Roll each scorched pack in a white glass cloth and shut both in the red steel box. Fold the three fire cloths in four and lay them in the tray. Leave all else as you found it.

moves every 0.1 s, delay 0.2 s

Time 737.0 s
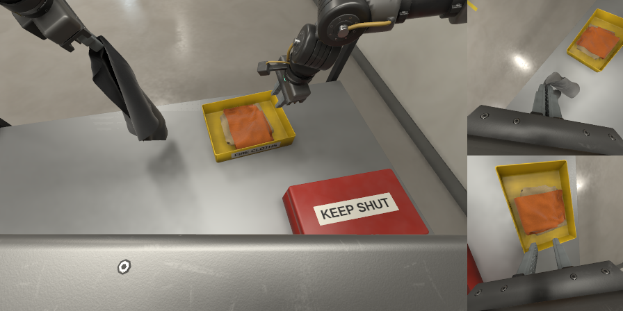C561 R532618360484595528475469592031e596528323 L430568350505587548561536429003e371509295 E500561

hold
hold
hold
hold
hold
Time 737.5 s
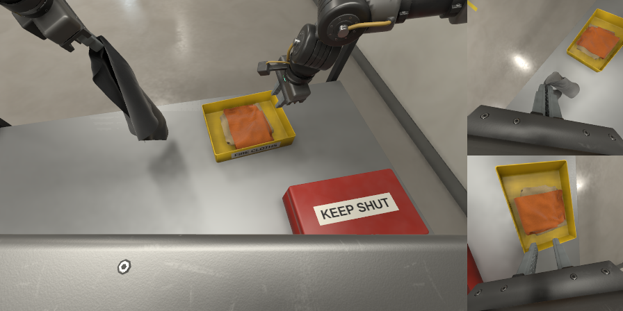C561 R532618360484595528475469592031e596528323 L430568350505587548561536429003e371509295 E500561

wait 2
R498500499499500502500 L500499500500502501500
R496500498498501503503 L500499500500504503500e502493498
R492500496496501506500 L501498501501508505500e504488496
R489500495494502508505 L501497501501511508500e505484494
R487500494492502510500 L501497501501514509500e506484494
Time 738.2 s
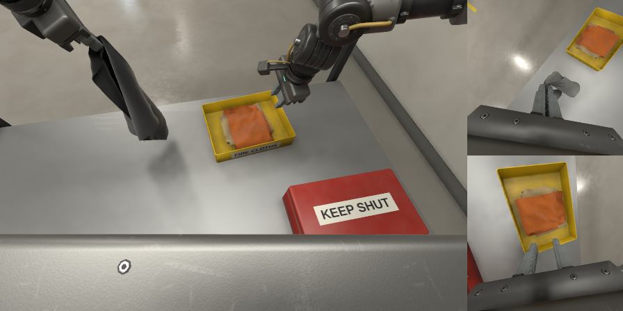C561 R531618359481595526476470592031e597529323 L430568350504588548557537427003e372507294 E500561

R486500494492502511500 L501497502501515510500e506484494
R485500494492502511500 L501497502502516510500e507484494
R485501494492502511500 L501497502502515510500e507484494
R484500494492502511500 L500497502501515510500e508483493
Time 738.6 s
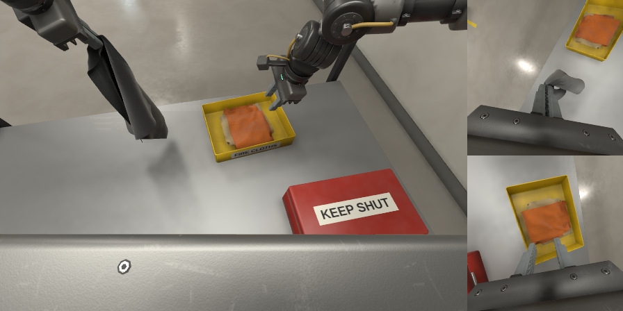C561 R526618357471594518482476595036e600532322 L430567351503587549540543419003e373502293 E500561

R484500494492502511503 L500497502501515510500e508484494
R484500494492502511500 L501497501501516510500
R484499494493502511500 L501497501501516510500
R483500494493503511500 L500498501501515510500
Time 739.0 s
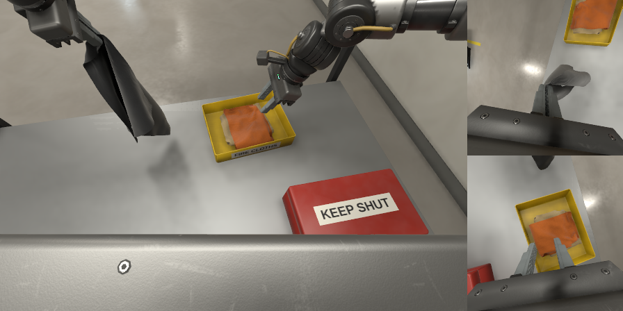C561 R520618355458590509487484598039e602537322 L430566352501587550517549414003e376496290 E500561

R483499495492503511500 L500497502501515510500
R483500494492502511500 L500497501501515511500
R483499495493502511500 L501497501501515511500
R483500496495502511500 L501498501501515510500
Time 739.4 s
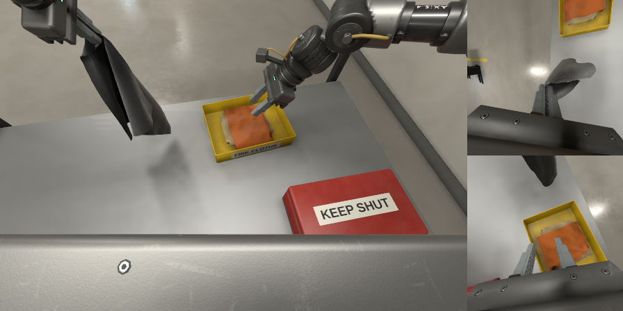C561 R512618352444583501493494600039e604545322 L430565353500586551488550414003e378494290 E500561

R483499496497503511500 L500498501501515510500e505495498
R483499497499503511500 L499498501500514511500
R482499497500504510500 L500497501500514512500
R482500497500504510500 L501497500500514512500
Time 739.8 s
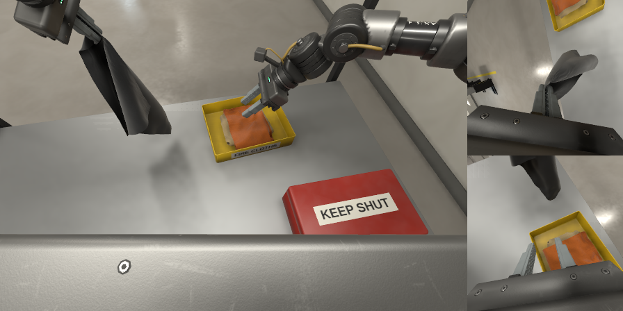C561 R506618351433574498496499600039e605551321 L430564353498585552467549419003e379493290 E500561

R482500497500504510500 L500498501500514511500
R482500497501503511500 L499499501500514511500
R481500497501503511500e502518496 L499498501500514511500
R481500497500504510500 L500498500500515512500
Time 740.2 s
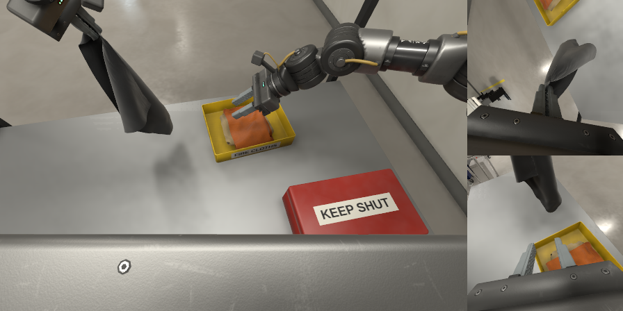C561 R498618350423563502502499600039e606561320 L430563353495585553443541429003e381491291 E500561

R481500497500504510500 L500498500500515512500
R481500497500504510500 L500498500500514512500
R481500497501503511500 L500498501500514511500
R481500497501503510500 L500498501500514511500e507491496
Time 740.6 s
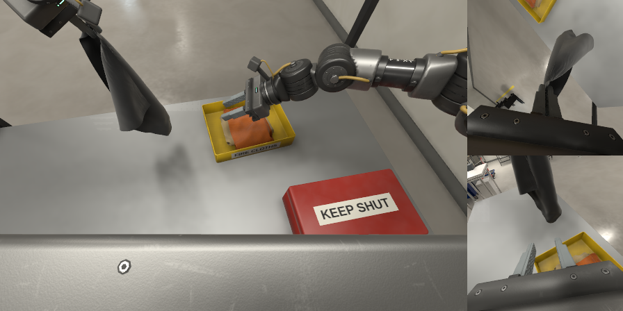C561 R492618349416554506506499600039e606566319 L430563354492584554426531441003e383490291 E500561

R483500497501503509500 L500498501500513510500e509487493
R487499498500503507500 L500498500500510508500
R491499498500502505500 L500499499500506505500
R495500499500501503500 L500499500500503503500
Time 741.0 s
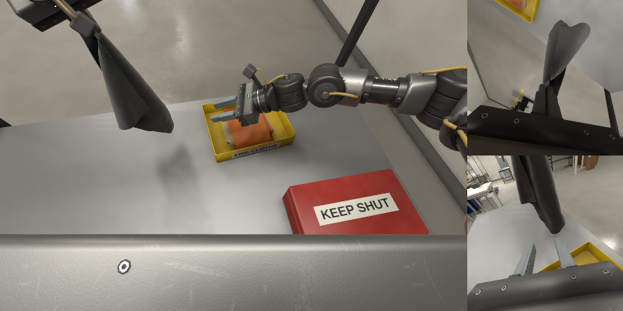C561 R484618348409541510511499599039e604576317 L430562354490582556411518457003e386486289 E500561

hold
L500500500
hold
hold
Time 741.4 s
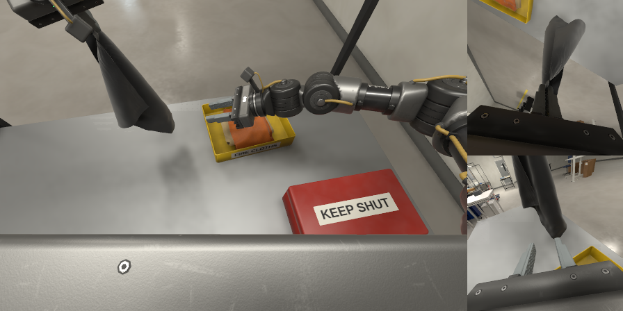C561 R482618347408538511512500599039e603578317 L430561354489582556409514461003e387485290 E500561

hold
hold
hold
hold
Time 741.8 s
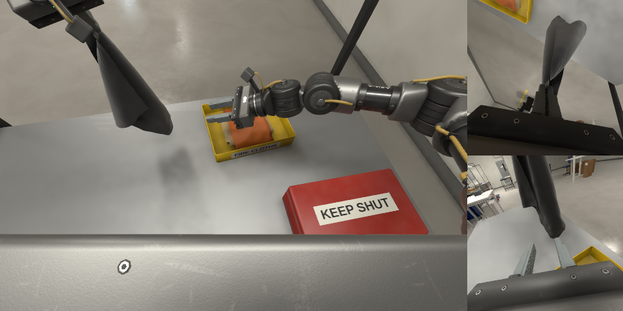C561 R482618348408537511512500599039e603578317 L430562354489582556409514461003e387485290 E500561

hold
hold
hold
hold
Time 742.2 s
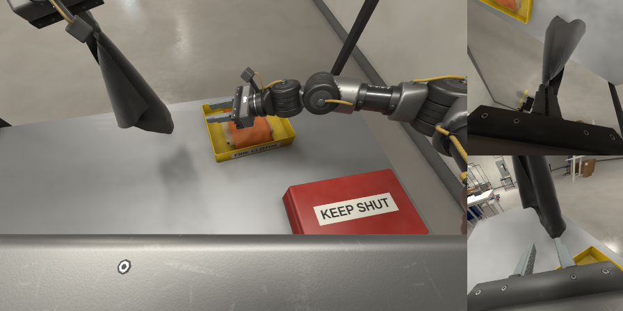C561 R482618347408538511512500599039e603578317 L430562354489582556409514461003e387485290 E500561

hold
hold
hold
hold
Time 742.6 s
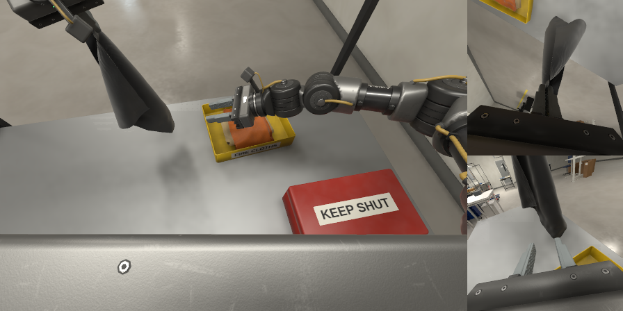C561 R482618348408538511512500599039e603578317 L430562354489582556409514461003e387485290 E500561

hold
hold
hold
hold
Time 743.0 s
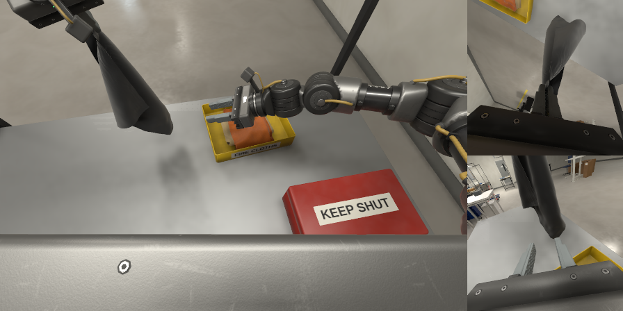C561 R482618348408538511512500599039e603578317 L430562354489582556409515461003e387485290 E500561

hold
hold
hold
hold
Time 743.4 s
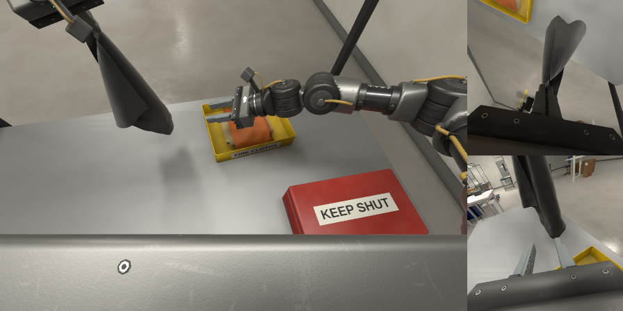C561 R482618348408538511512500599039e603578317 L430562354489582556409515461003e387485290 E500561

hold
hold
hold
hold
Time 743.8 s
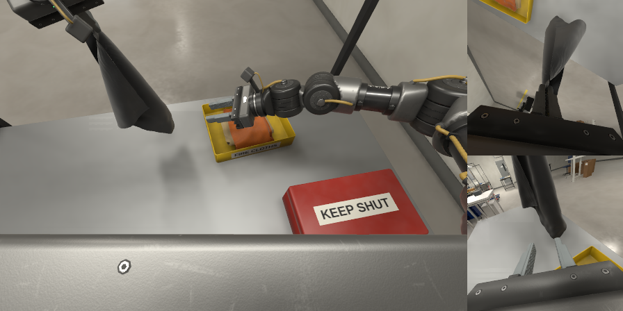C561 R482618347408538511512500599039e603578317 L430562354489582556409515461003e387485290 E500561

hold
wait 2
R497497500
R492493501500498501500
R484486502500496501500
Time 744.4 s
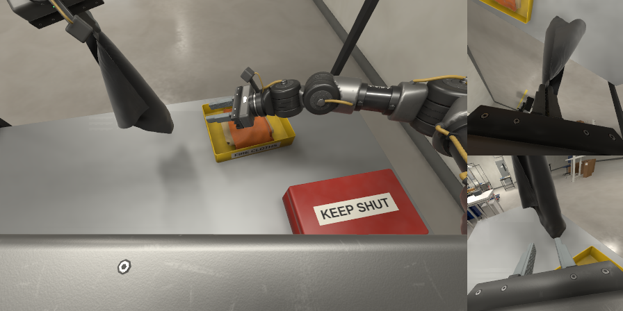C561 R482618348408538511512500599039e603578317 L430562354489582556409515461003e387485290 E500561

R478481503500495501500
R474478503500494502500
R474478503500494502500
R474479501500494502500
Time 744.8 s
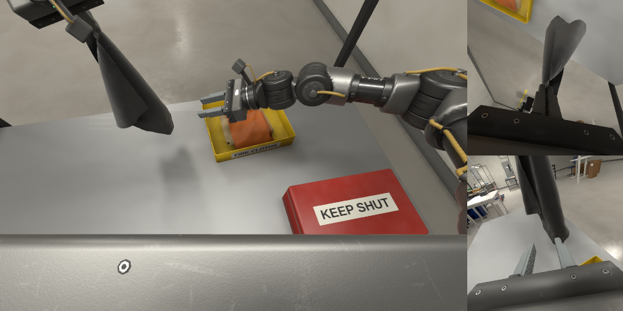C561 R474611349407536506506500600039e596575321 L430562354489582556409514461003e387485290 E500561

R475480500500494502497e476487511
R476483499500493502500
R477485499500494502500
R477486498500495501500
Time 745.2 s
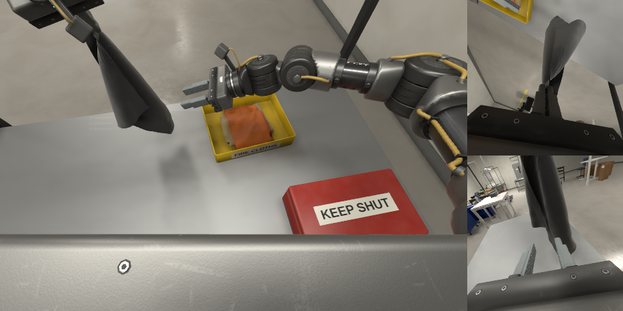C561 R464603349406533497497500600036e587570325 L430562354489582556409514461003e387485290 E500561

R478487497500496501500
R479489497500497501500
R479491497500498501500
R480492497500498501500
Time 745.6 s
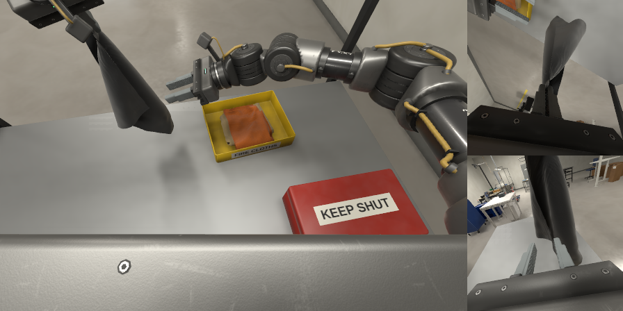C561 R457599348406532492491500600036e581569327 L430562354489582556409514461003e387485290 E500561

R482493497
R487495497500499500500
R492497498500499500500
hold
